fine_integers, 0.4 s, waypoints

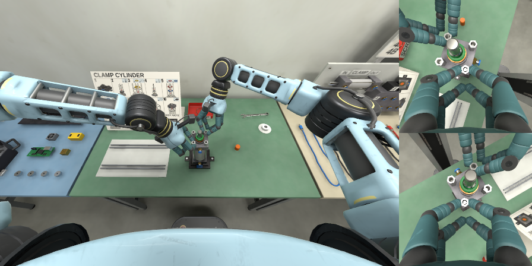R 454 -32 188, -39 23 -89, 49 87 0, 9, tips 18 -13 130, 19 12 130, -19 7 128, -19 -6 128. L 383 41 188, 13 -44 -89, -95 -30 0, 9, tips 18 12 130, 19 -13 131, -19 -6 129, -19 7 129. Base. Head 0 54. Camera 128 1 620, 58 0 -81, 0 -100 0
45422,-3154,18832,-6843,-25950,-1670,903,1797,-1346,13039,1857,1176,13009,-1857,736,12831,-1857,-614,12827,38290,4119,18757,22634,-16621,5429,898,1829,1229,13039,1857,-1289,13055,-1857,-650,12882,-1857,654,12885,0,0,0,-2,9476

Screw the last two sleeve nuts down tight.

45482,-2944,18873,-5552,-26218,-1346,0,1897,304,12239,1857,-1173,11710,-1857,-1114,11731,-1857,1236,11727,38226,4061,18712,22880,-16342,5475,0,1829,-22,12438,1857,711,12105,-1857,900,12032,-1857,-896,12035,7,-5,-1,-1,9473
